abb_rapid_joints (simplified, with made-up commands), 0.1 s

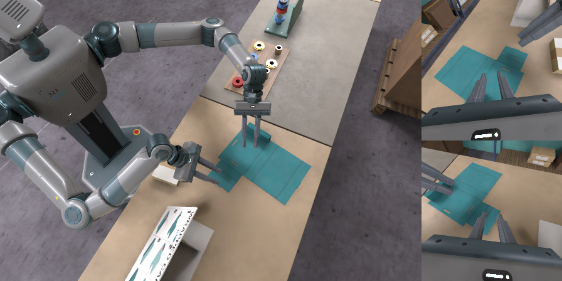R joints 72 8 -61 92 -136 85 48, 737 112 952, 56 35 -76, 42 -90 -11, 32. L joints 79 53 -69 85 -81 64 -24, 757 292 957, 39 -53 -75, -79 -61 2, 32. Torso joints 615. Base. Camera 962 -132 1855, -33 34 -88, 77 64 -4
T_ROB_R: MoveAbsJ [71.6,7.7,-60.6,92.4,-136.2,84.5,47.8], v10, fine, tool0;
T_ROB_R: g_MoveTo 32.2;
T_ROB_L: MoveAbsJ [79.2,53.1,-68.6,85.2,-80.9,64.3,-24.1], v10, fine, tool0;
T_ROB_L: g_MoveTo 31.7;
Set_torso [615.0];
Set_base [0.0,0.0,0.0];

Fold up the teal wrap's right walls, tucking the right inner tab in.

T_ROB_R: MoveAbsJ [70.8,4.2,-62.5,91.1,-143.7,91.0,60.4], v150, fine, tool0;
T_ROB_L: MoveAbsJ [76.8,50.2,-66.5,77.0,-73.5,69.1,-42.8], v400, fine, tool0;
